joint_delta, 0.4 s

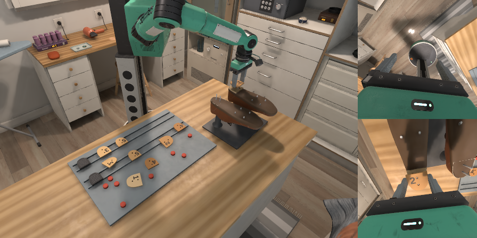R joints -39 129 25 104 -63 65 68, 542 -393 193, 0 0 -100, -63 -77 0, 56. L joints 121 45 -89 119 -59 100 -104, 416 184 371, 0 0 -100, 0 -100 0, 110. Torso joints 633. Base. Camera 376 -1391 797, -9 75 -65, 99 12 0

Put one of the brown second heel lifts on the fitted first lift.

R478502493505487472507490 B500500500
